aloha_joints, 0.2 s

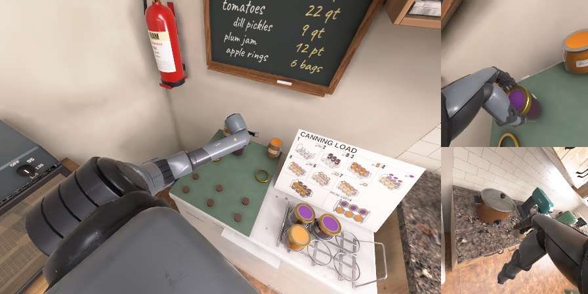R joints 75 134 -76 115 -90 57 -140, 427 -500 443, 2 -1 -100, 82 -57 2, 96, tips 17 -13 122, 29 106 123, 6 107 125, -18 107 121. L joints 18 35 -22 82 9 -63 53, 635 370 110, 0 2 -100, -89 -46 -1, 64, tips 17 -7 123, 27 -87 125, 6 -88 124, -14 -43 56. Torso joints 838. Base. Camera 107 49 740, 51 43 -75, 65 -76 0
[0.317, 0.607, -0.383, 1.428, 0.162, -1.102, 0.925, 0.67, 0.017, -0.007, 0.123, 0.027, -0.087, 0.125, 0.006, -0.088, 0.124, -0.014, -0.043, 0.056, 1.310, 2.343, -1.330, 2.005, -1.574, 0.994, -2.437, 1.00, 0.017, -0.013, 0.122, 0.029, 0.106, 0.123, 0.006, 0.107, 0.125, -0.018, 0.107, 0.121, 0.838, 0.000, 0.000, 0.000]

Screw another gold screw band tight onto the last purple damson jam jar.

[0.306, 0.728, -0.419, 1.440, 0.470, -0.912, 0.529, 0.52, 0.019, -0.041, 0.118, 0.026, -0.071, 0.124, 0.006, -0.069, 0.121, -0.014, -0.043, 0.056, 1.309, 2.333, -1.324, 2.001, -1.579, 1.001, -2.431, 1.00, 0.017, -0.013, 0.122, 0.029, 0.106, 0.124, 0.006, 0.107, 0.125, -0.018, 0.107, 0.121, 0.837, 0.000, 0.000, 0.000]
